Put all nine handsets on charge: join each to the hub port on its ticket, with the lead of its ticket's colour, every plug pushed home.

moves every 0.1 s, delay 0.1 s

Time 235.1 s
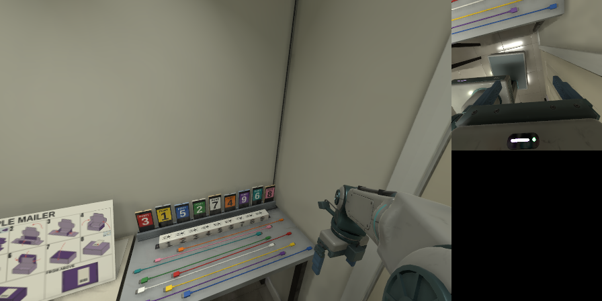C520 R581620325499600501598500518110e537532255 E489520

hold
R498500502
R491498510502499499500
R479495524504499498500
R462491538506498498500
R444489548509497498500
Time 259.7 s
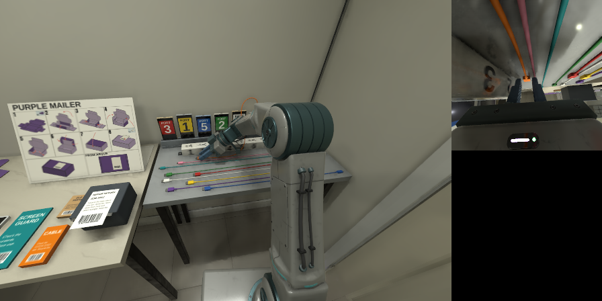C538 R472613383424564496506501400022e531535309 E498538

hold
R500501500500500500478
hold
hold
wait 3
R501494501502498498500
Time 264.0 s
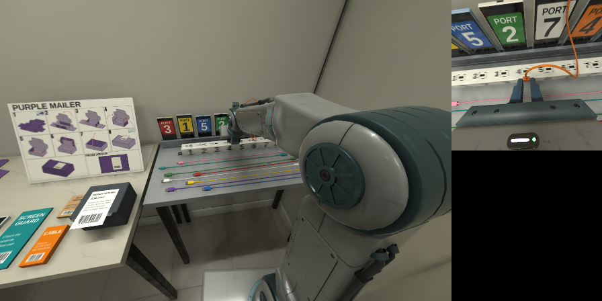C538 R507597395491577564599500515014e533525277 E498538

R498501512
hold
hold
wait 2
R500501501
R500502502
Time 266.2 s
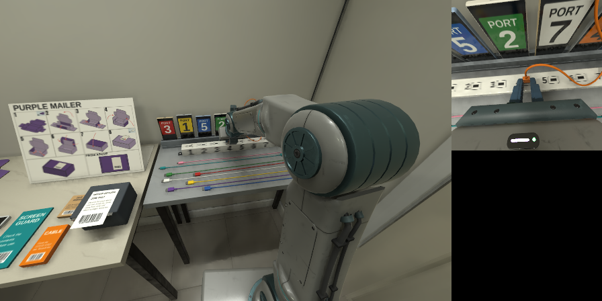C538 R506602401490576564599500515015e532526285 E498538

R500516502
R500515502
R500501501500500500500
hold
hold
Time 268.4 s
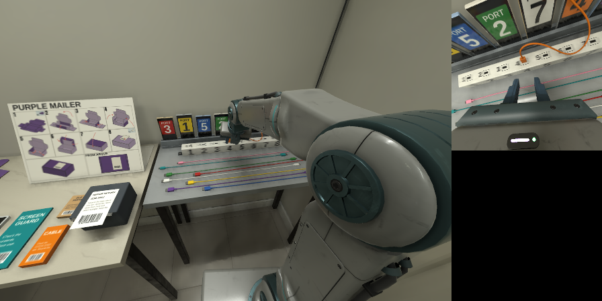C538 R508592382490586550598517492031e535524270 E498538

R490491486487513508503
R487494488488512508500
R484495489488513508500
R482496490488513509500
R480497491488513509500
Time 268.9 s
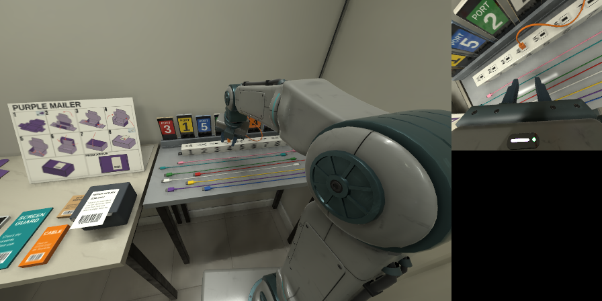C538 R501588376485593533590526465034e534524273 E498538

R480498492488512509500
R478499493488512508500
R476500494488512509500
R476500494488513509500
R476500495488513509500
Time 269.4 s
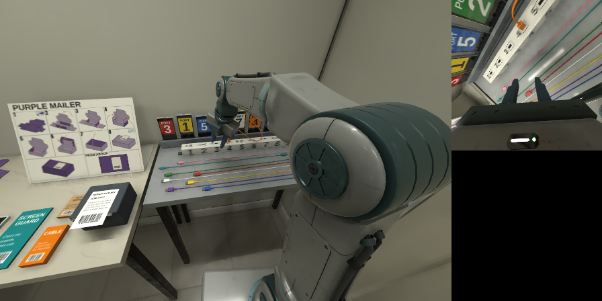C538 R491588372477596519577530443034e532525280 E498538

R475501495488513508500
R475502496488512509500
R475502496488512509500
R476502497488513509500
R475504497488513509500
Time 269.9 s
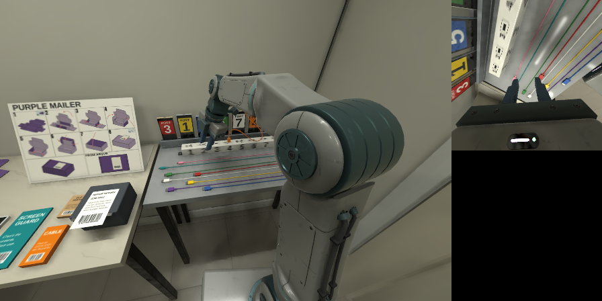C538 R478588370465594505557526422034e529527287 E498538

R476505498488513509500
R477506499488512509500
R478508501488512508500
R479511504488513508500
R481517508489513509500
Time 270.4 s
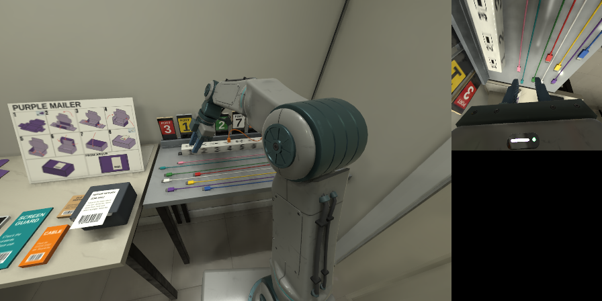C538 R466591370452588495535514407034e527529294 E498538

R484523512489512509500
R485528513490510507500
R486530511493508505500
R488526506496505504500
R491520503498503502500
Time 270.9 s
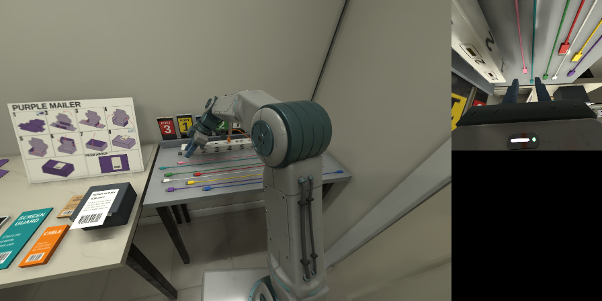C538 R458604376440580491517502401034e525534304 E498538

R495511501
hold
hold
R500500500
hold
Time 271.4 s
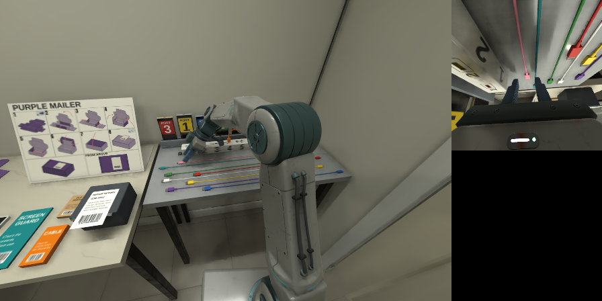C538 R456608376439579491515501401034e524534305 E498538

R496502499500499500485
R489507496500498501500
R485510495500497501500
R488510496500498500500
R494507499
R498506500
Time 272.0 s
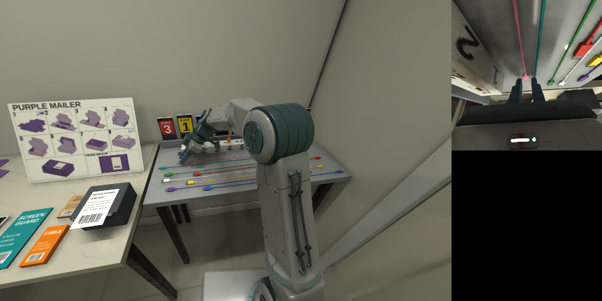C538 R451612375439579489518501402019e522536307 E498538

R500505500
R500504500
hold
R500502500500500500481
hold
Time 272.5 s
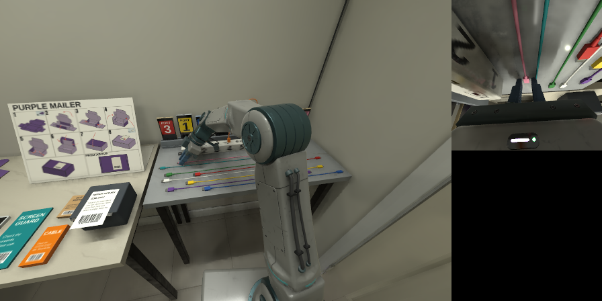C538 R451613375439579489518501402019e522536308 E498538

hold
hold
hold
hold
R502493500502498498500
R505484501505496497500
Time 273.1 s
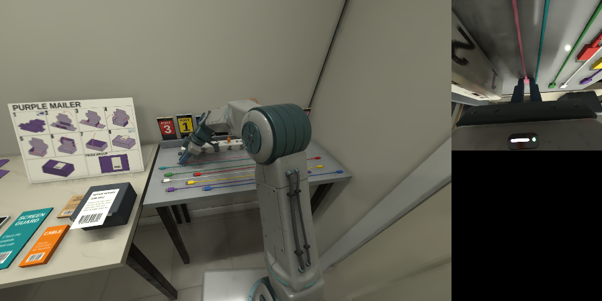C538 R451613375440579490519502402011e522536307 E498538

R512475503507494495500
R521471506509493494500
R531469508511491492500
R539467510513489491500
R546468512513488490500
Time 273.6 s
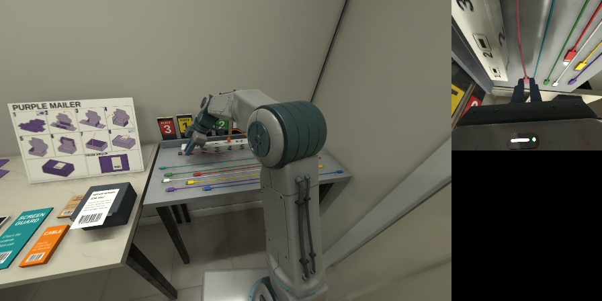C538 R463598378451587496533515407011e525532300 E498538

R549470513513489490500
R551472513512489491500
R552474513512489491500
R553476513512489491500
R553476513513490491500
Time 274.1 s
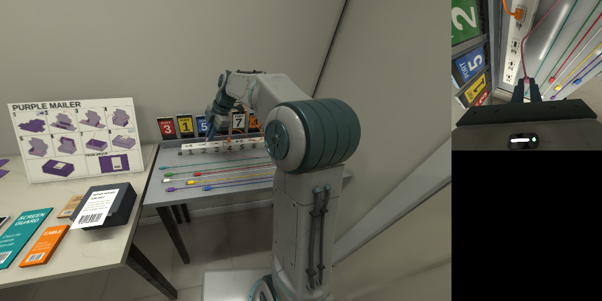C538 R489584384465593508554527420011e530529294 E498538

R554477514513490491500
R554478514512490491500
R554479514511490491500
R554480514512490491500
R555480514512490491500
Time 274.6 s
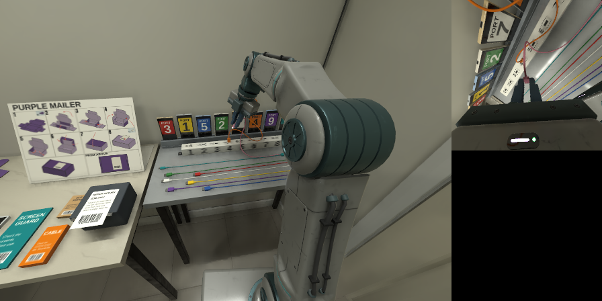C538 R517573390477595523571533438011e535528290 E498538

R554480514512490491500
R555480514512490492500
R555481514512491492500
R555481514512491492500
R555482515511490491500
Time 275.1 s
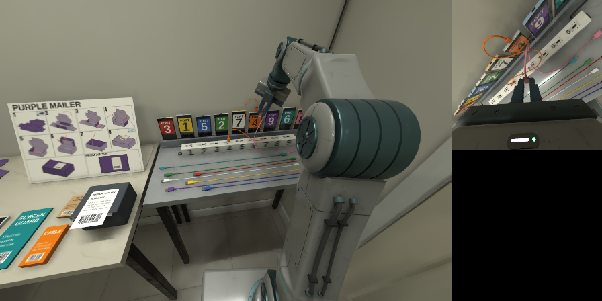C538 R544563397485591539585532458011e540527290 E498538

R555483515511490491500
R555483515512490492500
R555483515513490492500
R556484516513490491500
R555486517513490491500
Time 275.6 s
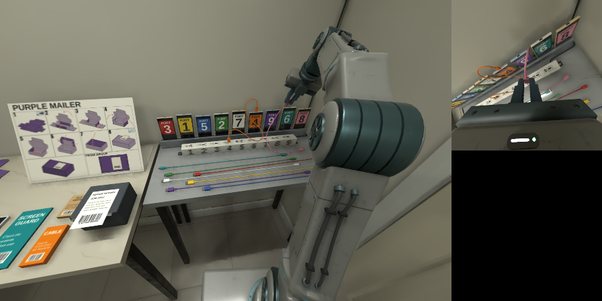C538 R572554405490583555595524481011e547529294 E498538

R556487517513490491500
R555489518513489491500
R554492520513489491500
R550499523514489491500
R543509525514490491500
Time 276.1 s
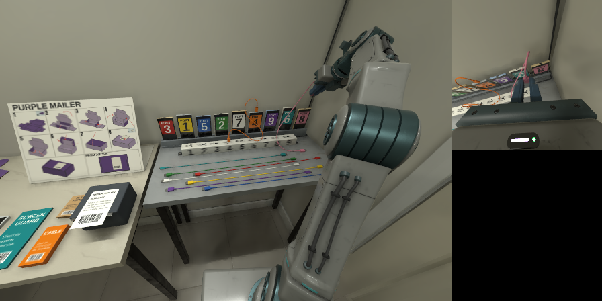C538 R599550414490571570599510504011e560536303 E498538

R524524528511492493500
R507536529508494494500
R495538529505496496500
R494531527503497498500
R495522523502499499500
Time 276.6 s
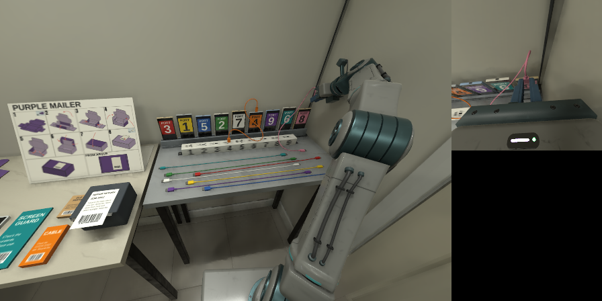C538 R605566430489562578599499515011e566541309 E498538

R497514518
R498506509
R499502504
hold
hold
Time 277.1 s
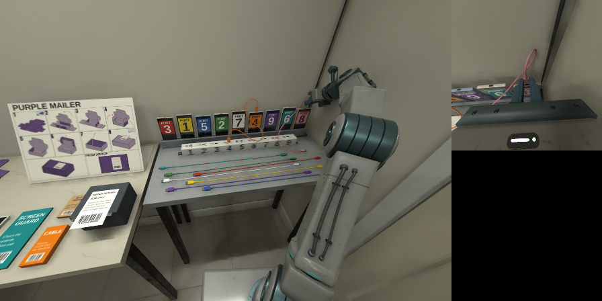C538 R604568433489561578599499515011e566543313 E498538

hold
R500501500500499500500
R500503500
R500505501
R500505501
R500505501
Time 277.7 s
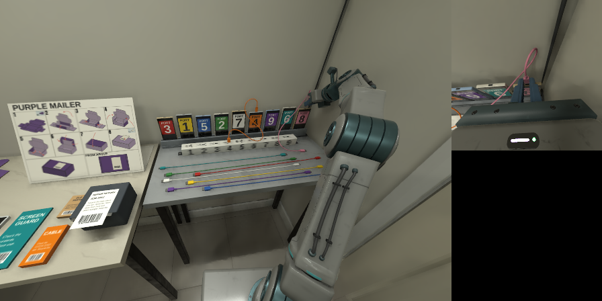C538 R604570434488561578599499516011e567543313 E498538

R500506500
R500506500
R500506501499500500500
R500508501
R500510501
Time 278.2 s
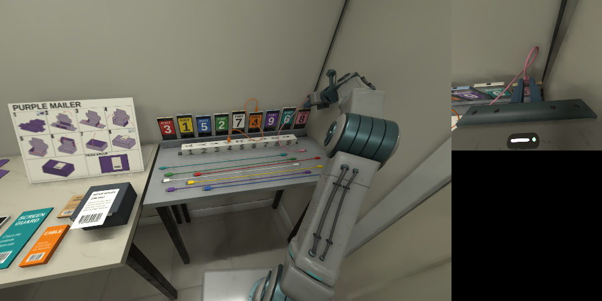C538 R604572434489561578599499516011e567543313 E498538

R500512502498500500500
R500513502
R500515503
R500515503497499500500
R500516503496499500500
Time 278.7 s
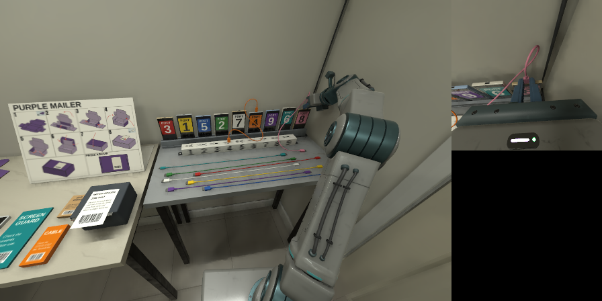C538 R604573434489561579599498516011e567543313 E498538

R500519504
R500501502500500500500
hold
R500499501
R500499501
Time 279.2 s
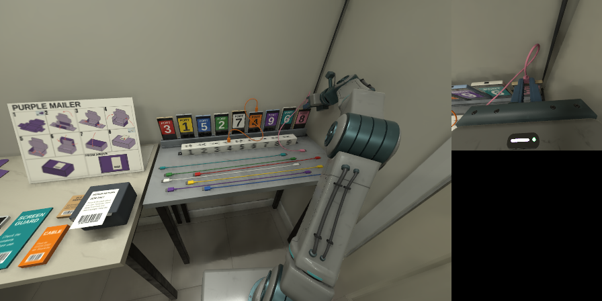C538 R604573434488561578599498516011e567543313 E498538

hold
hold
R500499500
R500498499
hold
hold
R500498499500500500517
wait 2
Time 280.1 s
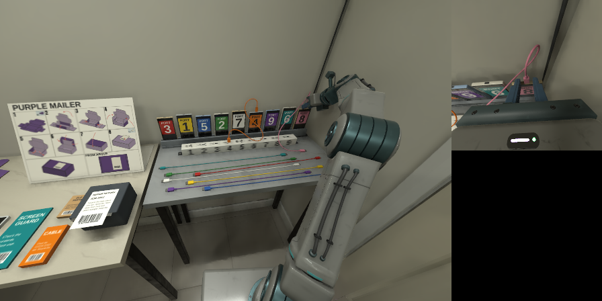C538 R604573434488561578599498516028e567543312 E498538

hold
R501499496
R502497488499499499500
R504494477498498497500
R505492468495496494500
R507492461492494491500
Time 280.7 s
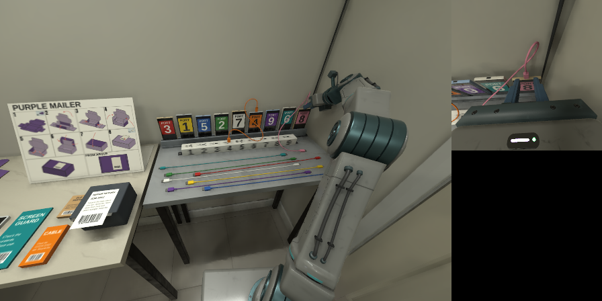C538 R605572427489563577598496518028e566539307 E498538

R507494459490492489500
R506496460489491487500
R505498464489491487500
R503500469489491486500
R500502474488491486500
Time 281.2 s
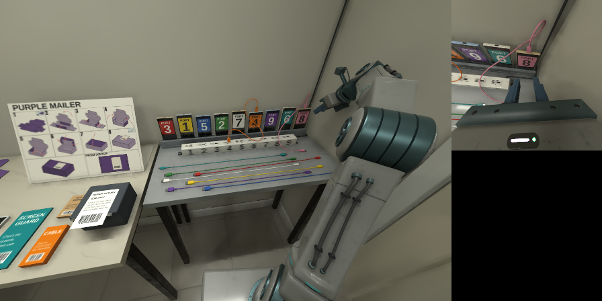C538 R608569406494578562591479535028e562534299 E498538

R496503478488491486509
R494505481488491487500
R494506483488491487500
R492507486489491486500
R491507488489491486500
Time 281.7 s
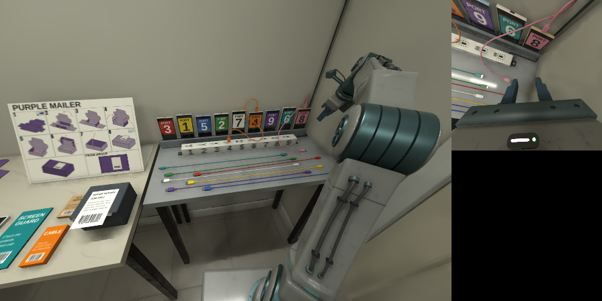C538 R605572397506589545578468554037e556532297 E498538

R490508489489491486500
R490509490488491487500
R488508491488491487500
R488509492488491487500
R488510493489490486500
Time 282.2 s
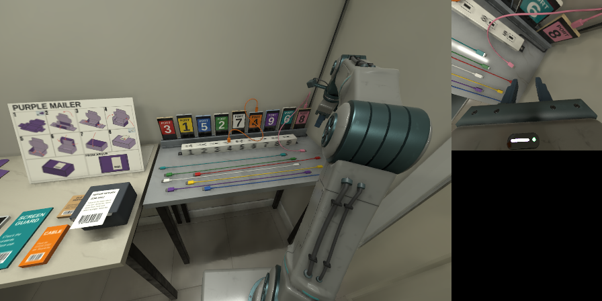C538 R600576392520593530562464570037e551531296 E498538

R488510494489491486500
R487510495489491486500
R487510495489491487500
R488510495489491487500
R488511495488491486500
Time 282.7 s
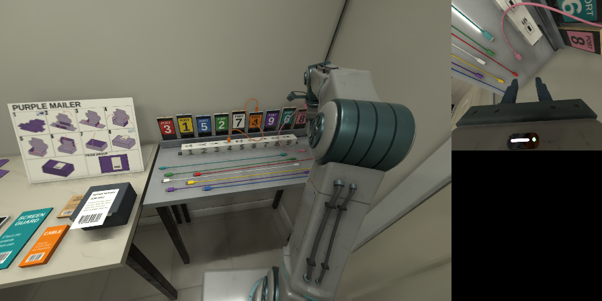C538 R594581389538591517540467585037e546530296 E498538

R488513497488491486500
R489513498489491486500
R491513499489491487500
R492514500489491487500
R493516503489491487500
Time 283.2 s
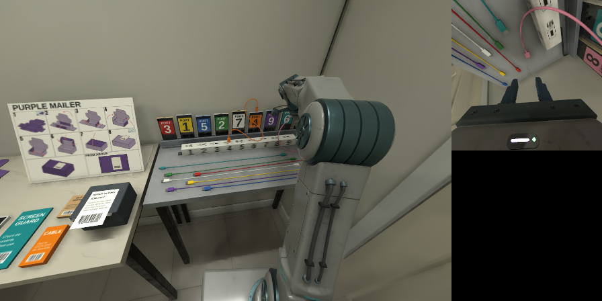C538 R589587388557582506519479596037e541531299 E498538

R496520507489491486500
R500525512489491487500
R505528515490492488500
R508530515492494490500
R509528511494495493500
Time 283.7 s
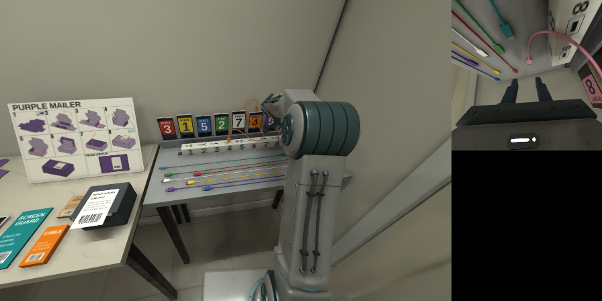C538 R589599393574568502502495600037e539536310 E498538

R509523506497497496500
R507514502
R503507501
hold
hold
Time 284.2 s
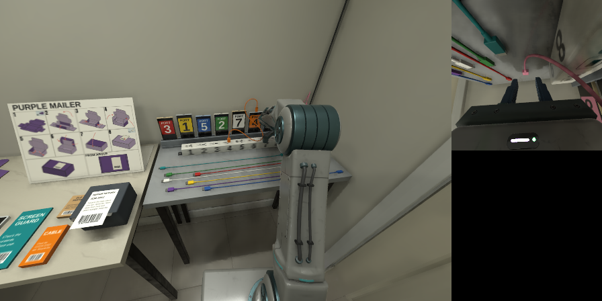C538 R592607396577564502498499600037e539538314 E498538

hold
R507505499499500500485
R513510498499501500500
R513512498
R507508499
R503506500
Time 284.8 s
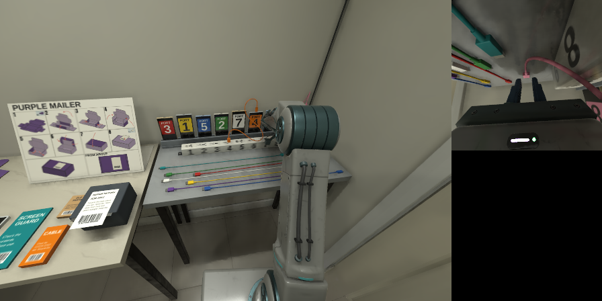C538 R596611395577564501499500600022e540539315 E498538

R502506500
R501505500
hold
R500501500
R499500500500500500478
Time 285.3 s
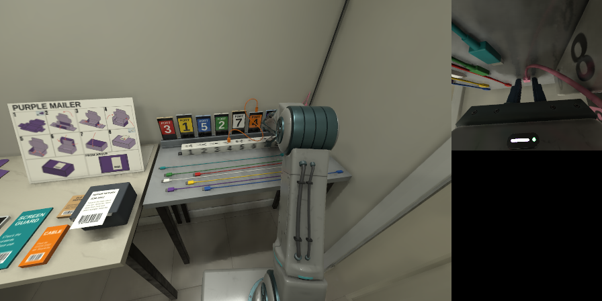C538 R597613395577564501499500600022e540540316 E498538

hold
hold
hold
hold
hold
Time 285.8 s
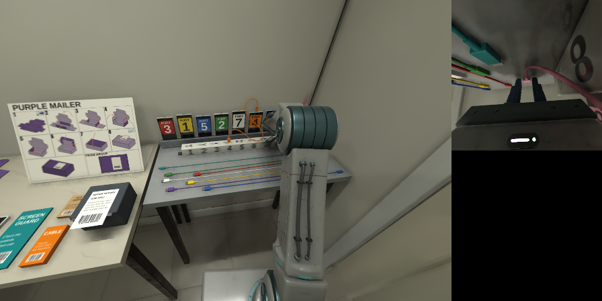C538 R596613395577564501499500600014e540540316 E498538

hold
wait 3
R500493500502501502500
R500485499504503505500
R499478499506506507500
R497478499507508509500
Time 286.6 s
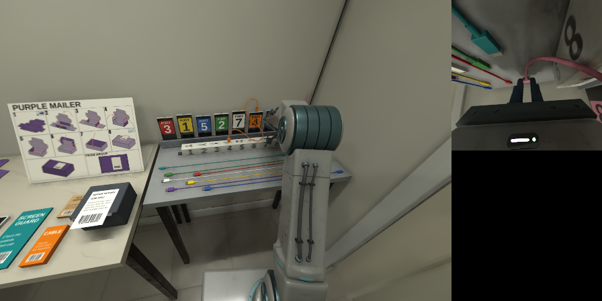C538 R596608395573568501503495600014e541538313 E498538

R495478498508509510500
R494479497510510512500
R492482497510511513500
R492485497510511513500
R491488497510511513500
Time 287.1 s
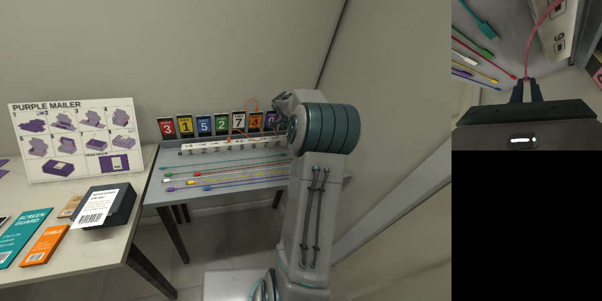C538 R593598394558581502523482596014e543535308 E498538

R491489497511511513500
R491492496511511513500
R491493496511511513500
R490493496511511513500
R490494497510510513500
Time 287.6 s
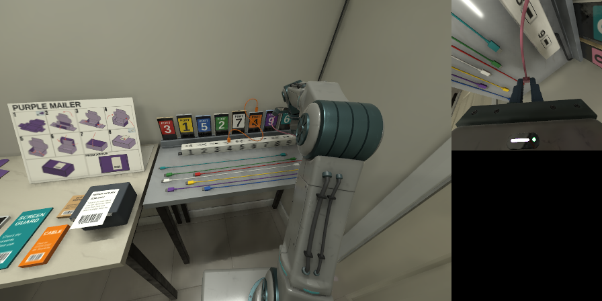C538 R588594392540591509546471584014e545532302 E498538

R490495496510510513500
R490497496510511513500
R489497496511511513500
R489497496511511513500
R489497496511511513500
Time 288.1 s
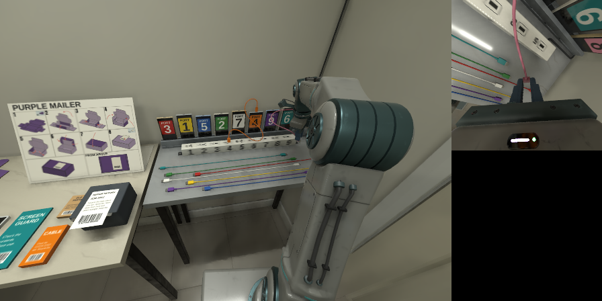C538 R583592390521595521567470568014e546529294 E498538

R490497496510511513500
R489498497510511513500
R490498497511511513500
R489499498511510513500
R490498499511510513500
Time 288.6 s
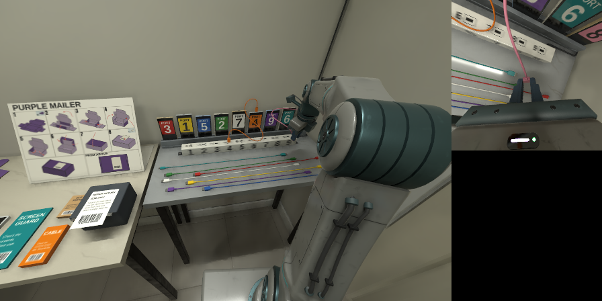C538 R577591389505593537584476548014e545527286 E498538

R490499500510511513500
R489500500510511513500
R489501502511511512500
R490502505511511512500
R490507514510510512500
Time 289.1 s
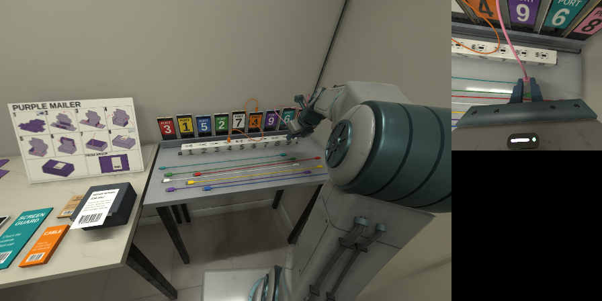C538 R572591390495584554596489527014e543525279 E498538

R491511523509509512500
R492513531507507509500
R493511533505505506500
R494507529
R495503522
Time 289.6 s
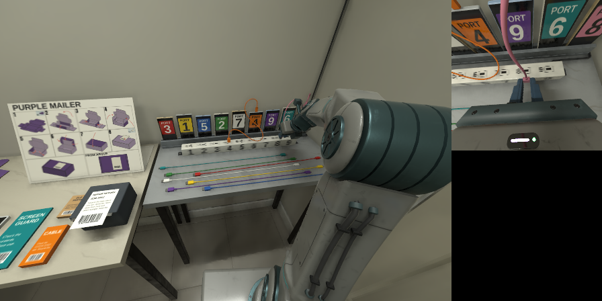C538 R568597404490577563599500516014e546527287 E498538

R498501512501500500500
hold
hold
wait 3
R500500501
R499501502
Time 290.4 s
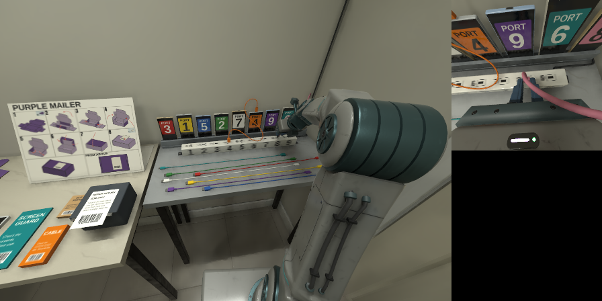C538 R568597407490576564599500516014e547528290 E498538

R499503504
R499503504
R499503504
R499502504
R499503503500501500500
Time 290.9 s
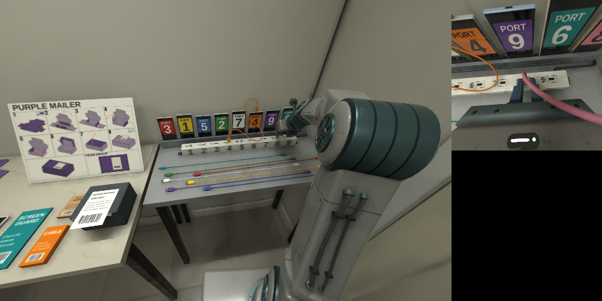C538 R567598409490576564599500516014e547529292 E498538

R500505501
R500506500
R500506501499500500500
R500507501
R499508502
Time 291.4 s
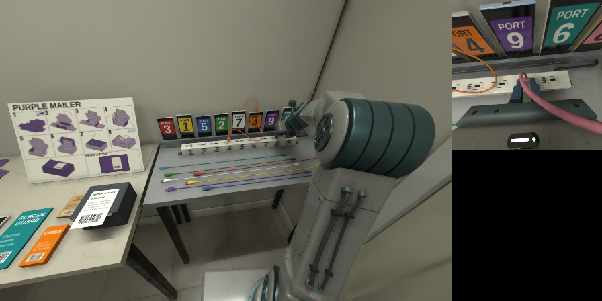C538 R567600409491576564599500515014e547529293 E498538

R499510502499500500500
R499511502
R500513502497499500500
R500515502
R500515502
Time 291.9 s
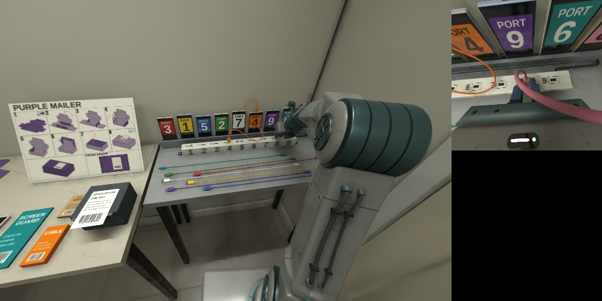C538 R567602410490577564599500515014e548529294 E498538

R500515502497500499500
R500516502
R500501501500500500500
hold
hold
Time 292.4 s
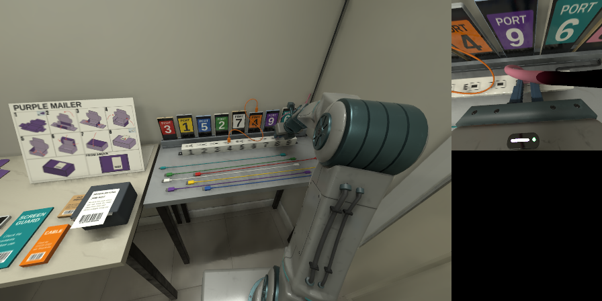C538 R567602410491576564599499515014e547529293 E498538

hold
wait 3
R501500500
hold
hold
R501500499500500500517
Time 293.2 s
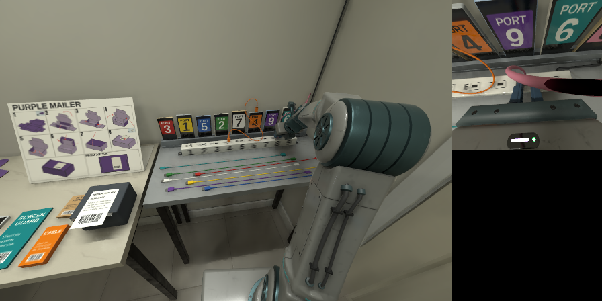C538 R567602410491576564599499516014e548529294 E498538

hold
hold
hold
hold
hold
